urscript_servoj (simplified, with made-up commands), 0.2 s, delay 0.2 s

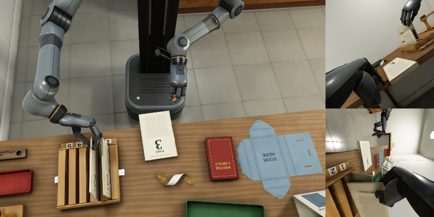R joints 36 43 -11 76 95 -69 -114, 710 -258 1033, 71 24 -66, -26 96 6, 0, tips 19 43 120, 25 59 124, 6 59 124, -13 57 122. L joints -6 25 -52 113 -52 -55 79, 475 47 915, 51 -7 -86, -86 -5 -50, 0, tips 24 -43 81, 23 -47 124, 6 -44 75, -13 -40 67. Torso joints 734. Base. Camera 1006 -71 1975, -41 6 -91, 3 100 5
right: servoj([0.6323, 0.7576, -0.1946, 1.3324, 1.6606, -1.1997, -1.9822])
right: rq_move(255)
right: set_thumb([0.019, 0.043, 0.120])
right: set_index([0.025, 0.059, 0.124])
right: set_middle([0.006, 0.059, 0.124])
right: set_ring([-0.013, 0.057, 0.122])
left: servoj([-0.1072, 0.4410, -0.9004, 1.9780, -0.9026, -0.9549, 1.3803])
left: rq_move(255)
left: set_thumb([0.024, -0.043, 0.081])
left: set_index([0.023, -0.047, 0.124])
left: set_middle([0.006, -0.044, 0.075])
left: set_ring([-0.013, -0.040, 0.067])
set_torso([0.734])
set_base([0.000, 0.000, 0.0000])

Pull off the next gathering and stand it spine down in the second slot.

right: servoj([0.6370, 0.7652, -0.2056, 1.3279, 1.6645, -1.2323, -1.9582])
right: set_thumb([0.022, 0.069, 0.106])
right: set_index([0.023, 0.038, 0.114])
right: set_middle([0.006, 0.050, 0.120])
right: set_ring([-0.013, 0.055, 0.121])
left: servoj([-0.1077, 0.4411, -0.9008, 1.9783, -0.9036, -0.9550, 1.3807])
left: set_thumb([0.023, -0.044, 0.080])
set_base([0.000, 0.000, 0.0002])
